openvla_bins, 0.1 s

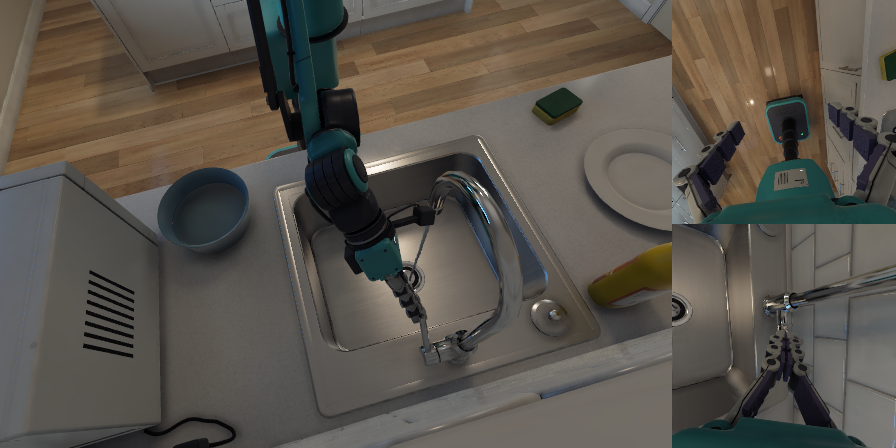R 127 138 554, 50 77 41, -5 50 -87, 0. L 455 -790 781, 8 46 88, 25 85 -47, 116. Camera 862, -8 -46 -88

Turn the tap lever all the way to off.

129 132 124 128 128 128 0 128 128 128 128 128 128 255
